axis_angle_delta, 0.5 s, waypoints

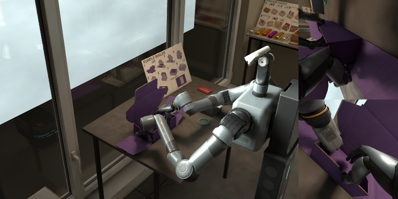R 543 94 75, 7 0 -100, 99 13 7, 52, tips 17 12 124, 27 81 125, 6 81 124, -16 81 121. L 628 213 18, 70 13 -70, 6 97 24, 0, tips 15 -32 107, 24 -50 107, 6 -45 63, -14 -43 56. Camera -403 1477 1263, 51 -68 -53, -80 -60 0

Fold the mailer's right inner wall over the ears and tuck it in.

right position: 0.6 0.1 -0.2; rotation: -0.86 -0.07 -0.50 0.1; gripper: 3.8; thumb: 0.1 0.5 0.0; index: 0.0 0.0 0.0; middle: 0.0 0.0 0.0; ring: 0.0 0.0 0.0
left position: 0.1 0.1 -1.8; rotation: 0.39 0.87 -0.29 0.8; thumb: 0.3 -1.3 -0.5; index: -0.1 0.8 -0.4; middle: 0.0 0.0 0.0; ring: 0.0 0.0 0.0
